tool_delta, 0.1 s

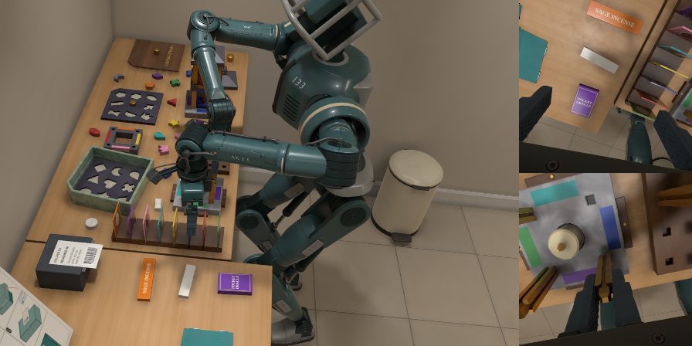R -1 1130 1252, 0 100 0, 3 0 100, 15. L -51 966 908, 0 100 0, -15 0 99, 110. Base. Camera 1223, 8 67 74, 99 -12 0

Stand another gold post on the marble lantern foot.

R500500500500500500511 L500500500 B500500500
